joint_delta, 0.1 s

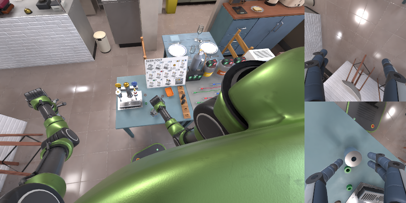R joints 0 -5 81 -24 -68 -103, 417 -227 841, -9 26 -96, -33 90 28, 59, tips 0 -39 146, 12 37 147, -12 37 147. L joints 18 36 57 -13 -103 -16, 688 442 1044, 45 16 -88, -89 4 -45, 126, tips 0 75 145, 12 -74 147, -12 -74 147. Torso joints 831. Base. Head -27 63. Camera 91 -27 1816, 40 -20 -89, -45 -89 0

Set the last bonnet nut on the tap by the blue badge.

R499513449493535518501t500499500i500500500m500500500 B500500500 E499500
